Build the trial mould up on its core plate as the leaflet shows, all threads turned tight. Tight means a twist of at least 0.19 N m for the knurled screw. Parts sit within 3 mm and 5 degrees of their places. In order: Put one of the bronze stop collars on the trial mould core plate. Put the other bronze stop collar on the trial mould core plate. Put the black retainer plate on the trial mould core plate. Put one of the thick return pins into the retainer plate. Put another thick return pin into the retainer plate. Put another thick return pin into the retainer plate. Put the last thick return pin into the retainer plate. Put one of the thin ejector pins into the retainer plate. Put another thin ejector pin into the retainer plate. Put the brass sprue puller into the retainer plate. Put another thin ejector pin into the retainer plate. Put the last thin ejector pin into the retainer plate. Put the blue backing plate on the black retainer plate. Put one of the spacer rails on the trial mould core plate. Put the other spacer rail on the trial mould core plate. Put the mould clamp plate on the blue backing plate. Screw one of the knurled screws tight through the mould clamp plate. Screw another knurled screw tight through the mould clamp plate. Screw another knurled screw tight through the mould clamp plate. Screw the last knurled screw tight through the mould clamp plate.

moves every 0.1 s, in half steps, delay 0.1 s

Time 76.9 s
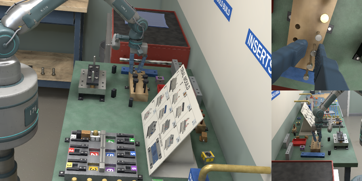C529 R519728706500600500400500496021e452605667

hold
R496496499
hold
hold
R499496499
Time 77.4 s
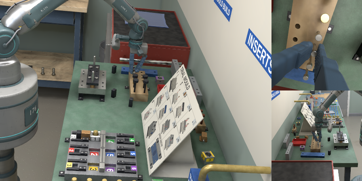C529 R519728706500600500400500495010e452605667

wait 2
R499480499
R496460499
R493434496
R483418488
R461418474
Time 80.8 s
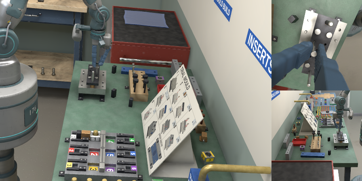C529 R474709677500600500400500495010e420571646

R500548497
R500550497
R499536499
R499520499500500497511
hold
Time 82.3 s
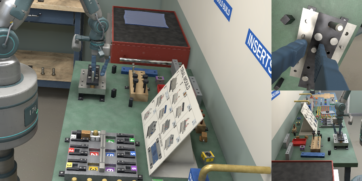C529 R474721676500600500400500495021e428577650

R497482500
R503466506
R524460527
R546464550
R562474568
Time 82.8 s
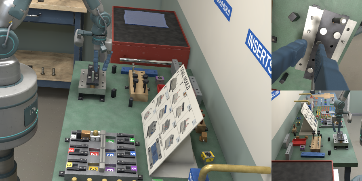C529 R479714682501600500400501495021e426576651

R569484575
R571490576
R571494576
R572498575
R571502576
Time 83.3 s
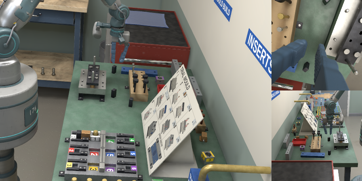C529 R499712703500600499400500495021e437587662

R571508576
R568512573
R555520560
R540524545
R522522523
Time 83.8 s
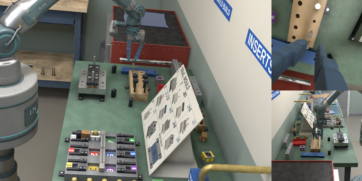C529 R516718721500600499400500495021e448605673

R508514509
R500506500
hold
hold
hold
R499512499
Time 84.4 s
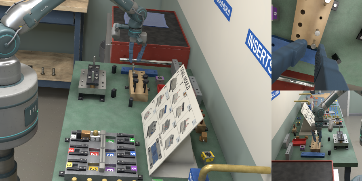C529 R517720722500600500400500495021e449607674

R499526499
R500532497
R501526499
R501516499
R499506499
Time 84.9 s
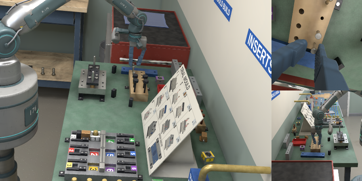C529 R518727722500600500400500495021e451611675

hold
hold
hold
R499496499500500500479
hold
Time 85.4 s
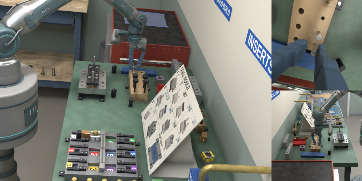C529 R518728722500600500400500495021e451611675

hold
hold
hold
hold
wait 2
R499480499
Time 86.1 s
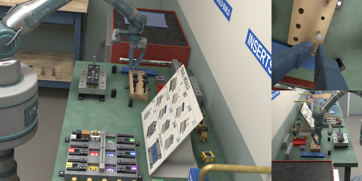C529 R518728722500600500400500495010e451612675

R497460497
R493432496
R483414488
R459416472
R436434454
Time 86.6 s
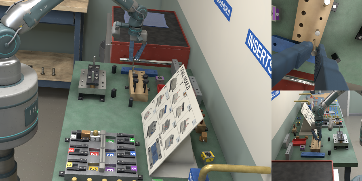C529 R517715722501600500400501495010e447604672

R420454441
R414470433
R411482433
R411488433
R409492432
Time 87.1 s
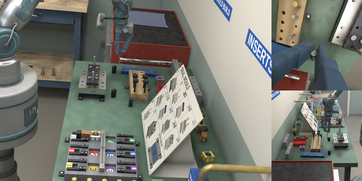C529 R497704707501600500400501495010e432583661

R411496433
R423500443
R440504455
R462506472
R480506485
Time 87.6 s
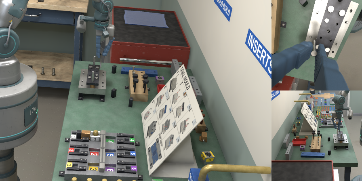C529 R476704691501600500400501495010e419572651

R492504494
hold
hold
hold
R496502499
R496508499
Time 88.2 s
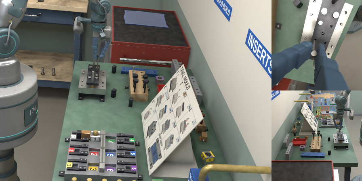C529 R474705690500600500400500495010e418572650

R496510499
R497510497
R497508497
R499506499
R499502499
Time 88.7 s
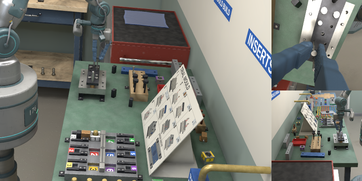C529 R473708689500600500400500495010e420573652

hold
hold
R499516499
R499536499
R500550500
